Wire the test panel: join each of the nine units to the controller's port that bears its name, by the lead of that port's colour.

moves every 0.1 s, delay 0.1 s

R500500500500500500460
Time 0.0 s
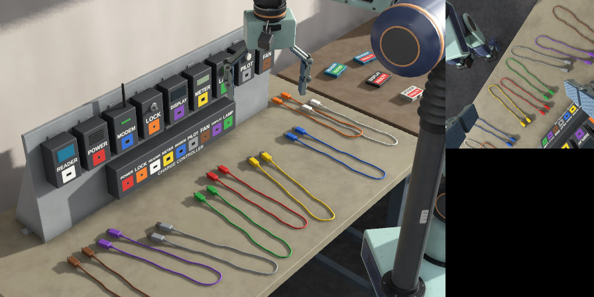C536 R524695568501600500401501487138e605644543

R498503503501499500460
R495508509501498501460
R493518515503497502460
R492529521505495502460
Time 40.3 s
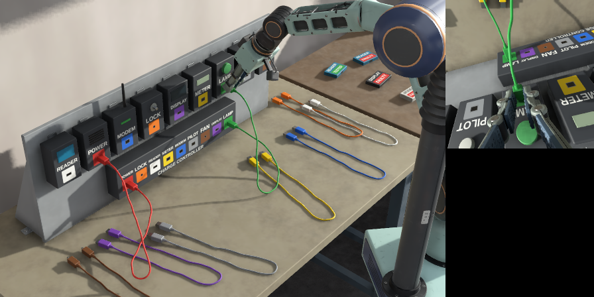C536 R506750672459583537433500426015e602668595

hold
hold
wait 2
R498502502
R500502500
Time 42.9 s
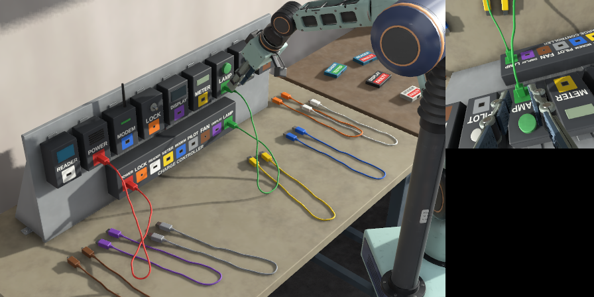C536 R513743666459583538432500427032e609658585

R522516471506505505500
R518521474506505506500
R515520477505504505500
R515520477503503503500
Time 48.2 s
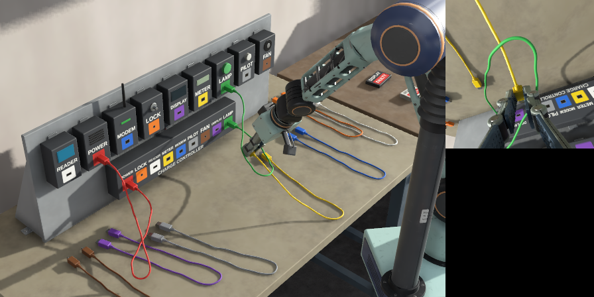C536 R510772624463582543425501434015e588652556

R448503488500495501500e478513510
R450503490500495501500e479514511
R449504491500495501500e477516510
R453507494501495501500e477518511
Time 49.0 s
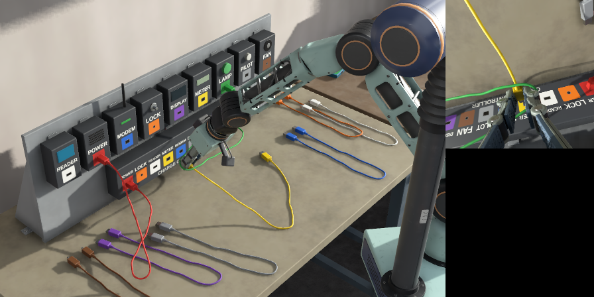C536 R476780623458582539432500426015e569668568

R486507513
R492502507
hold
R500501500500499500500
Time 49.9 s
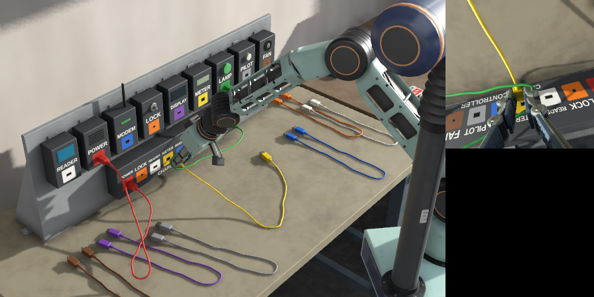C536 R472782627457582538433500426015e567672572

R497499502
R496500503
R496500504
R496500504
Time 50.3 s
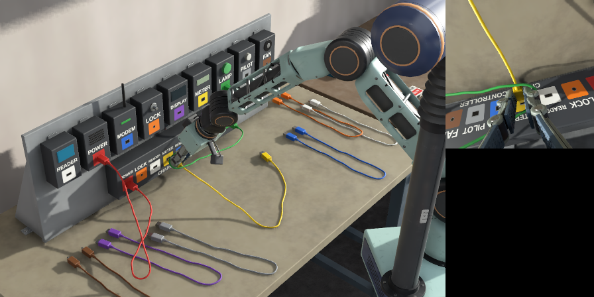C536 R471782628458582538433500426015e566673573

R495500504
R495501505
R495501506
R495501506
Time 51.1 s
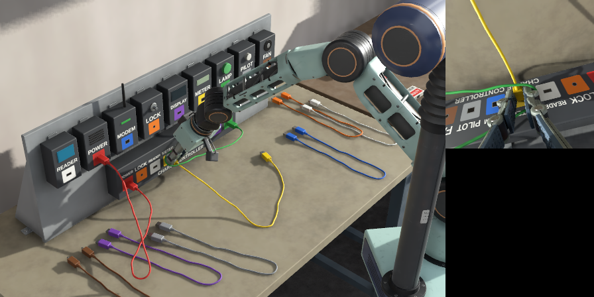C536 R468782630458583538433500426015e565676576

R491501510
R489501511
R487501513
R485501515
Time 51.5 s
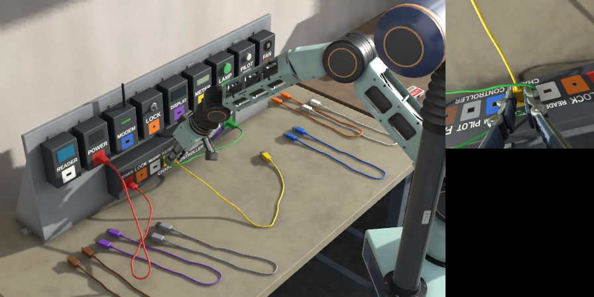C536 R468782630459583537433500426015e565677577

R498502502501500501500
hold
hold
hold
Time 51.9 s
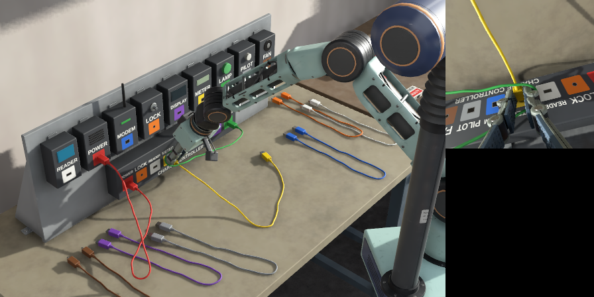C536 R468782630459583538433500426015e565676576

hold
hold
R500501501501500501500
R502501500
hold
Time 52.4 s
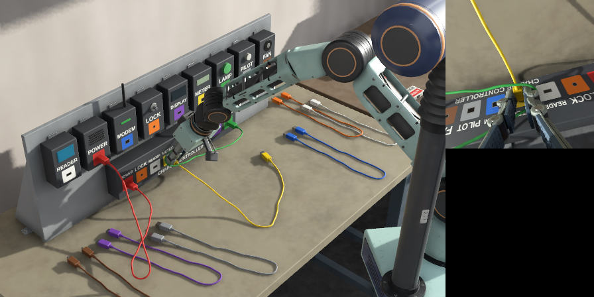C536 R468782630457582538433500426015e565675574

R502500499
hold
hold
R500500500500500500500
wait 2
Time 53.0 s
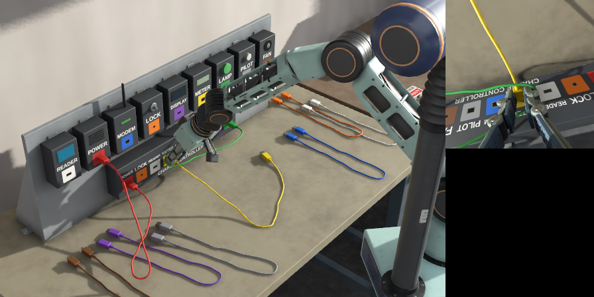C536 R468782630457582538433500426015e565675574

hold
R500500500500500500517
hold
hold
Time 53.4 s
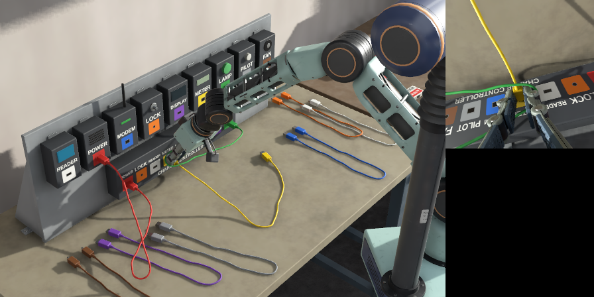C536 R468782630457582538433500426023e565675574

hold
R499500498
hold
R501497498
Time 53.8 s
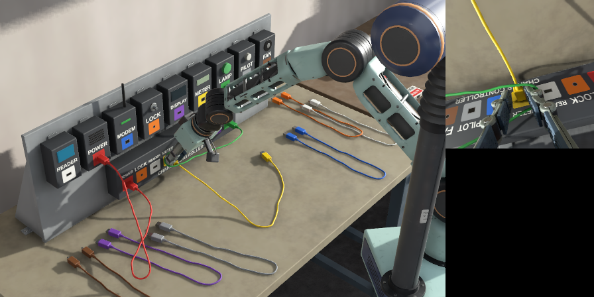C536 R469782630457582538433500426030e565675574

R506491494
R512485491
R519483490500501500500
R527485493500503499500
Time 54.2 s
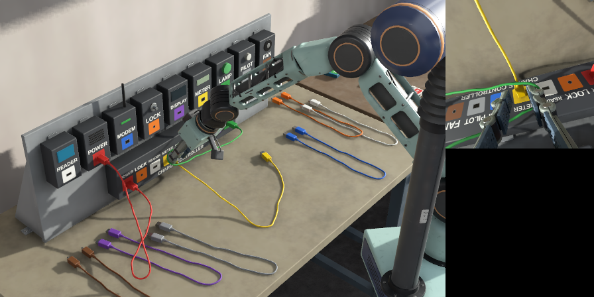C536 R475775626457582539432500426032e570668571

R536491499500505499500
R545495505500506500500
R549496507500506500500
R551495507500507499500
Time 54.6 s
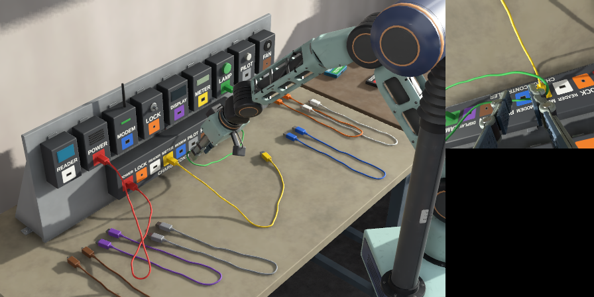C536 R492773628460581542427500432032e578659564

R551496507499507499500
R551497507499507499500
R552496508500507499500
R550496507500507500500
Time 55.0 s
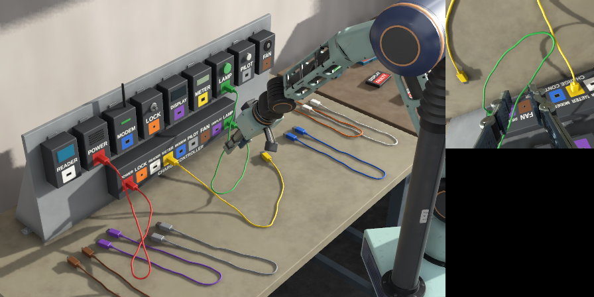C536 R515771631465582546420500440032e588652559

R550496507500507500500
R551496507500506499500
R548496506500506499500
R541497506500506499500
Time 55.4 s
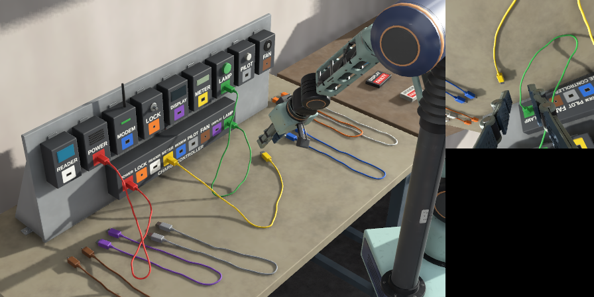C536 R536769635469582549415500447032e597648554

R530499504500504499500
R519499503500503499500
hold
R502500500
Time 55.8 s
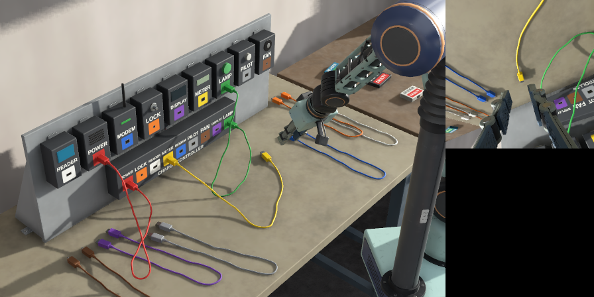C536 R545768636472582550413500451032e601647553

hold
R500500500
R498502503
R496508507
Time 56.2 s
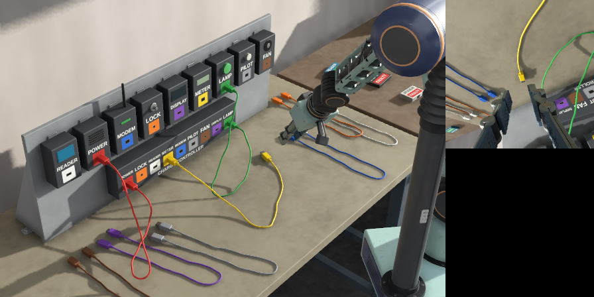C536 R545769637472582550413501451032e601647553

R492516514
R487524521500501501500
R485530526
R484532528500501500500
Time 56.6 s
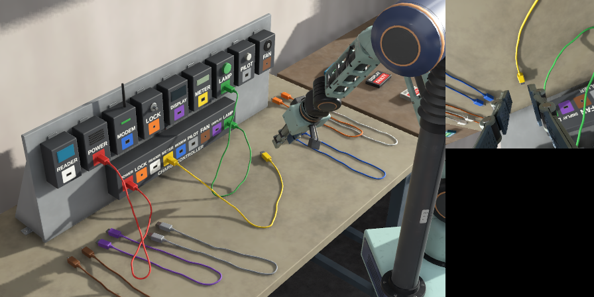C536 R539780646473582550412500452032e587653560

R485532529
R486530525500501500500
R489526519
R493521512e476521507
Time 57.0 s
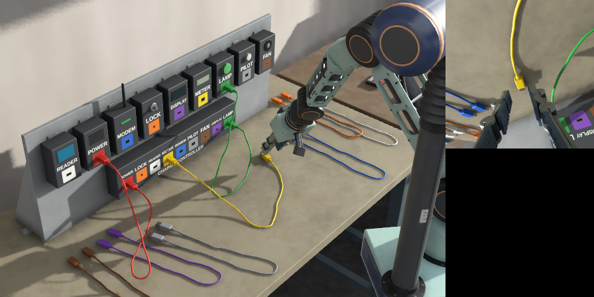C536 R534793656474582550411500454032e575664570

R496518508e478518502
R497516505e483515501
R498512503e488511501
R499505502
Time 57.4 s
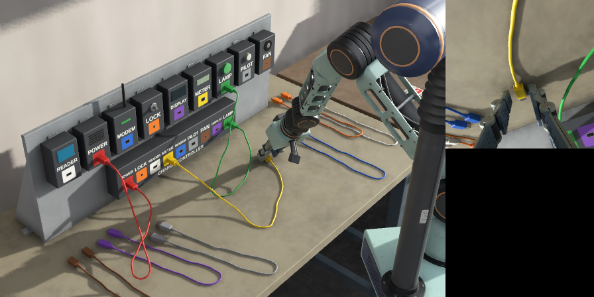C536 R533798657473582551412500453032e567671571

R500502501
hold
R500502500
hold
R500502500500500500490
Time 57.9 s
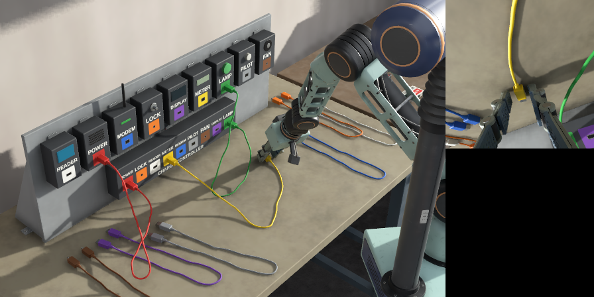C536 R533798658473582551412500453032e567671571

R500502500500500500490
R500502500500500500469
hold
hold
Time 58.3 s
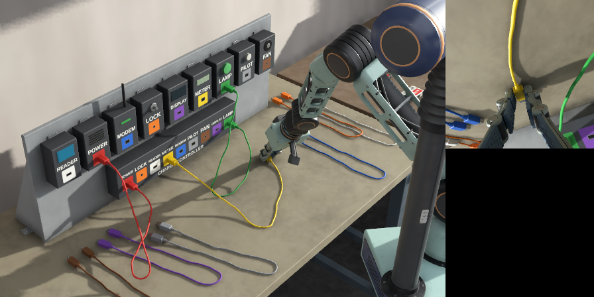C536 R533799658473582551411500453015e566672571

hold
hold
hold
R502491497
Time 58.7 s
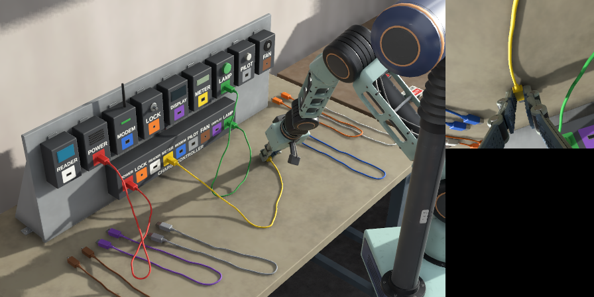C536 R533799658473582551411500453015e566672571

R504481492
R508470484499503500500
R512464476499505500500
R515463470500507500500
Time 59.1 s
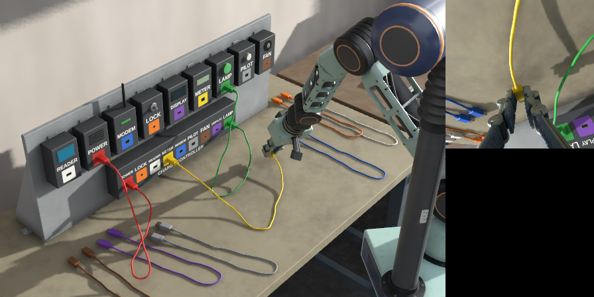C536 R535789653475582551410500456015e576661565

R516464466500509500500
R509463469500509500500
R499463476499507499500
R483464488499501499500
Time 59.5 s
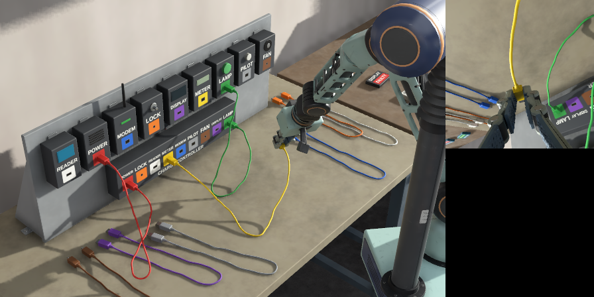C536 R540773640480582554406500467015e589650550

R469465499500494500500
R462468505500491500500
R462471507500490500500
R463474507500487501500
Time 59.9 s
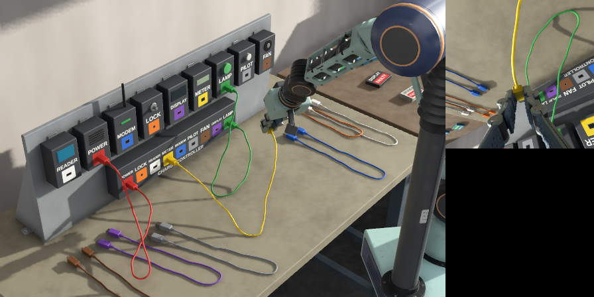C536 R527758639477582552409500459015e595649554

R466476507500483501500
R469477507500481500500
R468478507500481500500
R469487509500484501500
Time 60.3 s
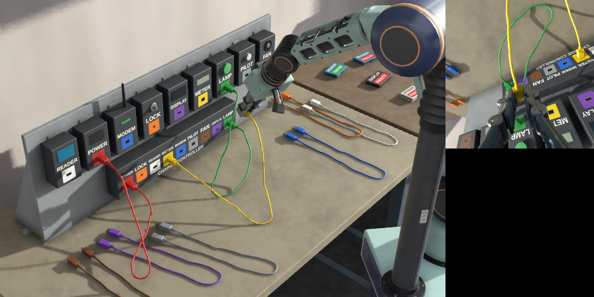C536 R510747642463583543424500435015e597650561

R471496513501487501500
R475508517501492500500
R477515519500496500500
R481514517
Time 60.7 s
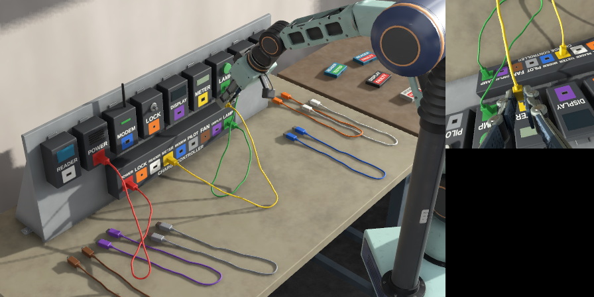C536 R500748647458583538433500426015e592656572

R486508513
R493503506
R498501502
hold
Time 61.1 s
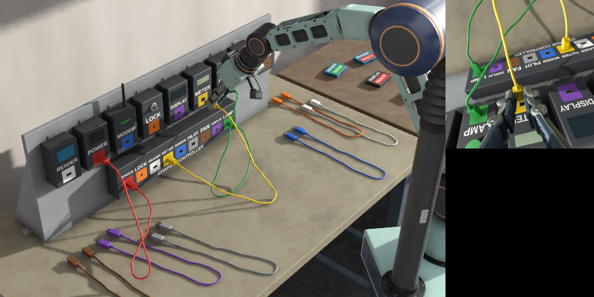C536 R495751652457582537433499426015e588659575

hold
hold
R500499501501500500500
R500498503
R498498503
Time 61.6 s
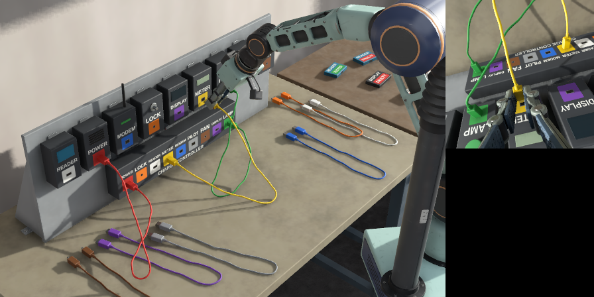C536 R495751652457582538433500425015e588659575

R497500503
R496500504
R496500504
R495500504
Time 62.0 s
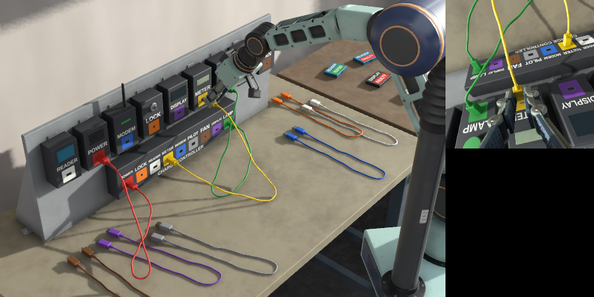C536 R494750654458582538433500426015e587660576

R493500506501500501500
R492500508
R490500509
R488500511
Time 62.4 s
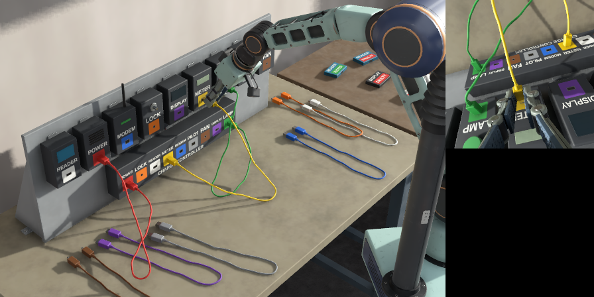C536 R494750654459583537433500426015e586661577

R486500513
R485501514
R497504503500500500500
hold
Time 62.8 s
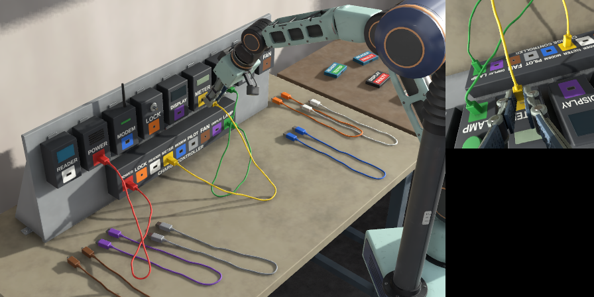C536 R493750654460584536433500426015e586661577

hold
R497502503
hold
hold
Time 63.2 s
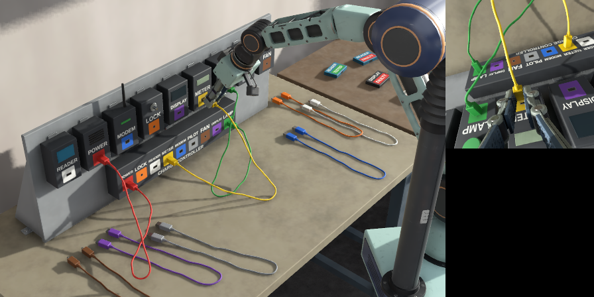C536 R493751654460584537433500426015e586661577

R499501501502499502500
R502501499503499504500
R502500498
hold
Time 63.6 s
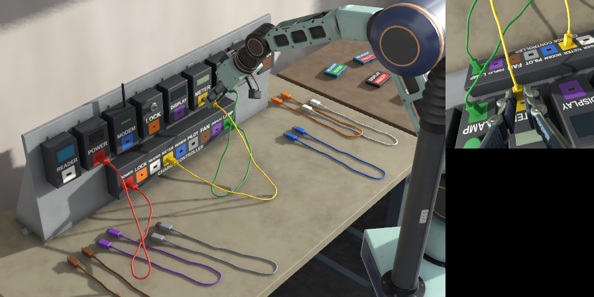C536 R494751653457582538433500425015e588660576

hold
hold
hold
R501500499
R501499499500500499500
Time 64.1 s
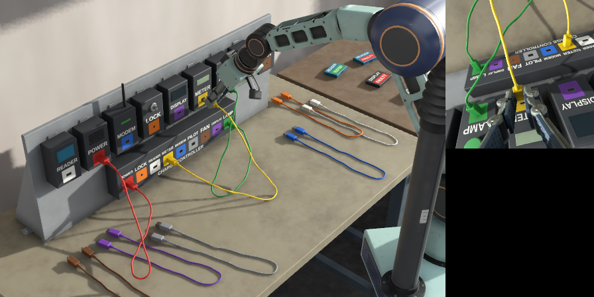C536 R494751653457582538433500425015e588659576

R499499500
R496499502
R495500504
R496500504
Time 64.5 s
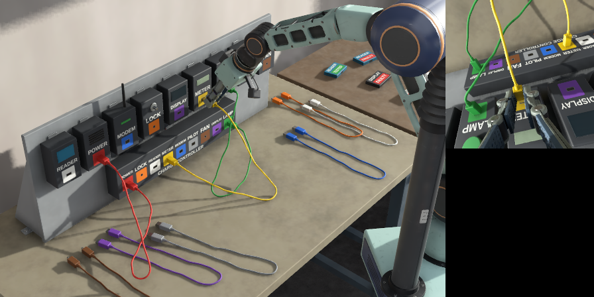C536 R493751654458582538433500425015e587660576

R496500504
R495500505
R494500506
R494500506
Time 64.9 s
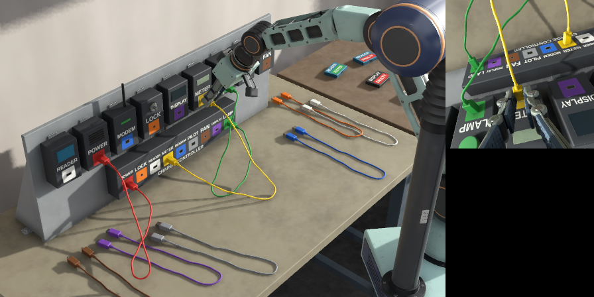C536 R492750655458583538433500425015e586662577

R493500507
R492500508
R491500509
R492500509
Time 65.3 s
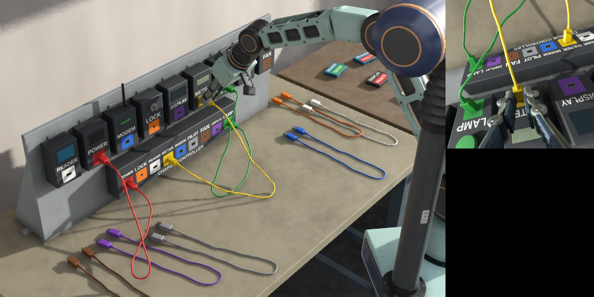C536 R491750655459583537433500425015e585663578

R490500510
R488500512
R486500514
R497503503500500500500
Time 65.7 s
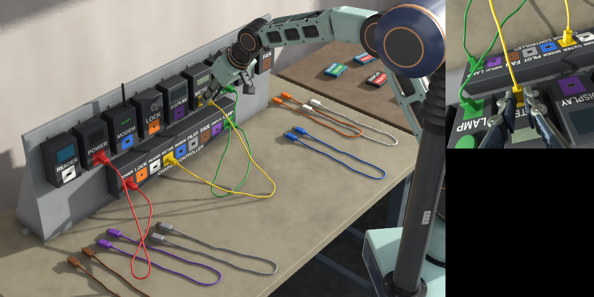C536 R491750655460584536433500425015e584664579

hold
hold
R497503503500500500500
hold
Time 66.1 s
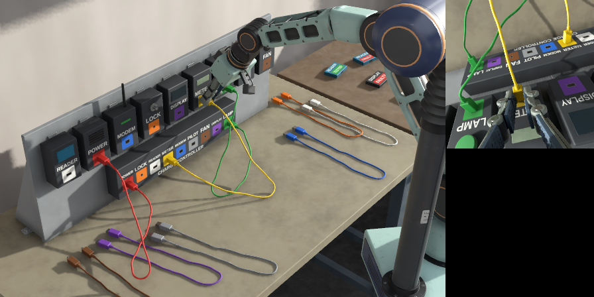C536 R491750655459584537433500425015e585663579

hold
R499503501
R501503499
R502503499
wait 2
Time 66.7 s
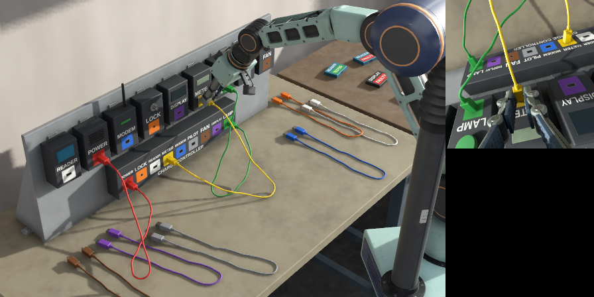C536 R491750655459583537433500425015e585662578

R500500500500500500500
hold
hold
hold
R500500500500500500517
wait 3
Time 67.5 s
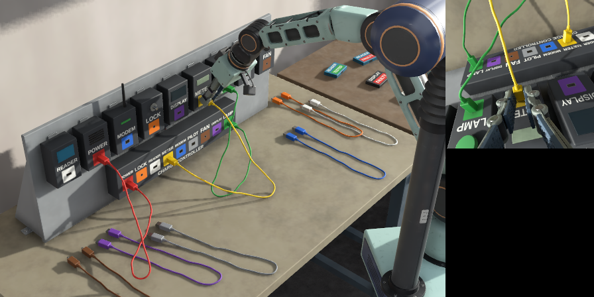C536 R491751655459583537433500425032e585662578

hold
hold
R502497498
R507491493499500499500
R514483487
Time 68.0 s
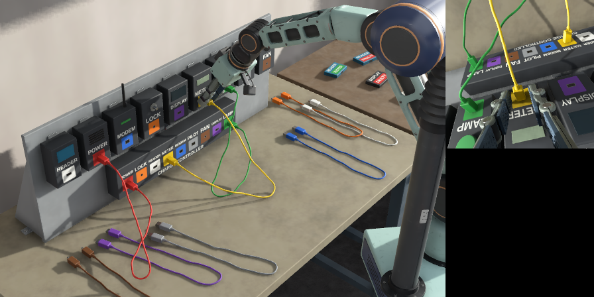C536 R492750655459583537433500425032e587661577

R522474480
R528472479
R531479484
R532494495
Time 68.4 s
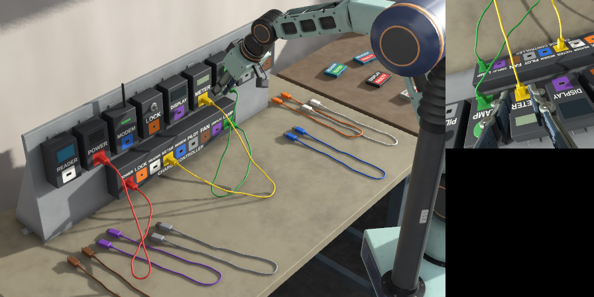C536 R502739647459583537433500425032e597652567

R535512508500499500500
R537525517
R537532522
R536532523500499500500
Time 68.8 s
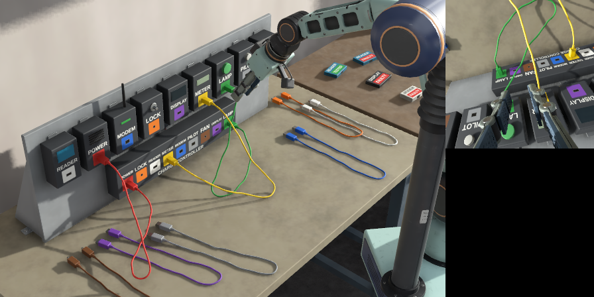C536 R517745651458583537434500425032e604651570

R537533524
R537532523
R537533523500499500500
R537533523
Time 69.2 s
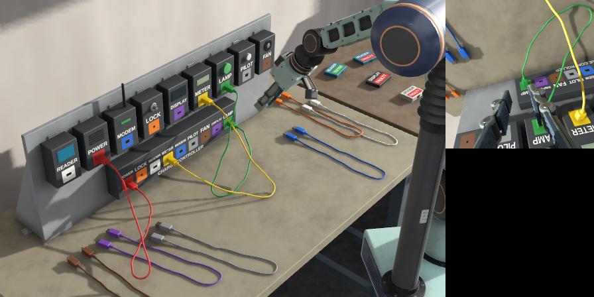C536 R533759662458583536435500424032e611655580

R537532523
R537533523
R537532523
R534532523501499500500
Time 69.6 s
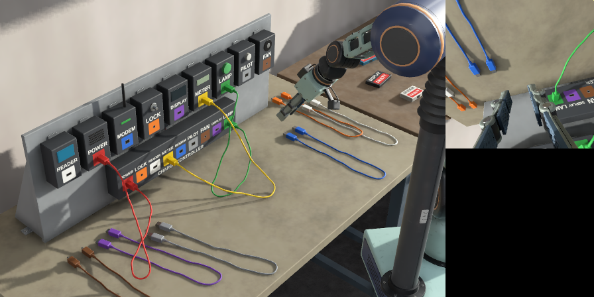C536 R549774672457583536436500424032e622663592

R525531522
R514528519
R501521515
R494513509
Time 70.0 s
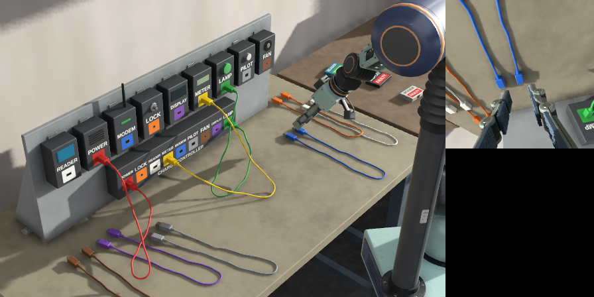C536 R558787682456583536436500423032e627672602

R495506504
hold
hold
hold
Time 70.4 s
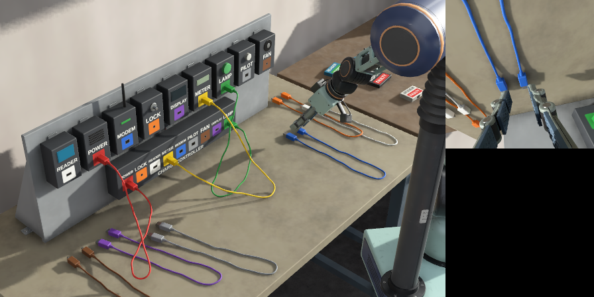C536 R556789683457583536436500423032e626673603

R496506499500501500500
R493512499500503501500
R491516500
R494516501501502500500
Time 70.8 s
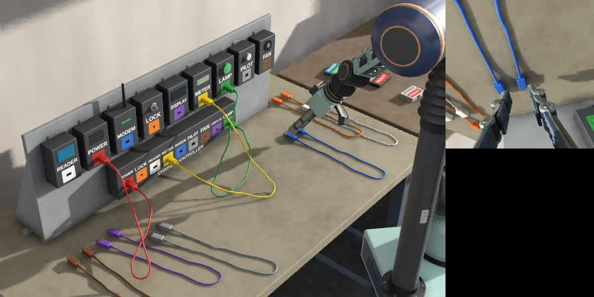C536 R554793683457582537434500425032e623675605

R496515501
R497512501
R499506502
hold
